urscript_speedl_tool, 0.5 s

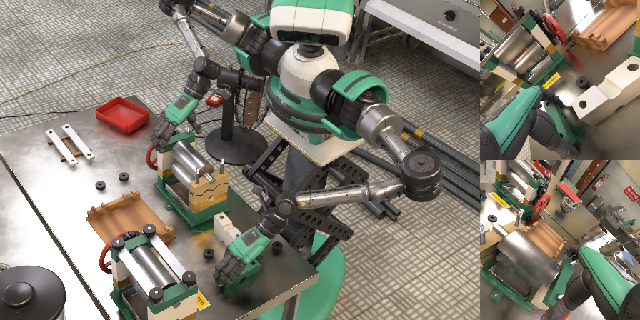R -96 1019 1356, 0 100 0, -72 0 -69, 96, tips 15 -23 117, 21 116 118, 4 119 118, -13 117 116, -27 111 98. L 84 1166 1024, -1 100 0, 87 0 49, 96, tips 14 14 122, 20 -83 128, 3 -115 122, -13 -113 119, -28 -98 106. Base. Camera 1183, 5 62 78, 100 -7 0

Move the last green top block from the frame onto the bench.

speedl(in_tool([0.000, 0.001, 0.006, 0.00, 0.00, 0.00]), a=5) # right
rq_move(0) # right
set_thumb([0.000, 0.005, 0.003]) # right
set_index([0.002, 0.005, -0.001]) # right
set_middle([0.000, -0.003, 0.001]) # right
set_ring([0.000, 0.000, 0.000]) # right
set_little([0.000, 0.000, 0.000]) # right
speedl(in_tool([0.000, 0.000, -0.056, 0.00, 0.00, 0.00]), a=5) # left
rq_move(0) # left
set_thumb([0.002, 0.012, -0.007]) # left
set_index([0.002, -0.058, -0.019]) # left
set_middle([0.000, 0.000, -0.004]) # left
set_ring([0.002, -0.004, -0.004]) # left
set_little([-0.001, -0.027, -0.018]) # left
set_base([0.000, 0.000, 0.000])
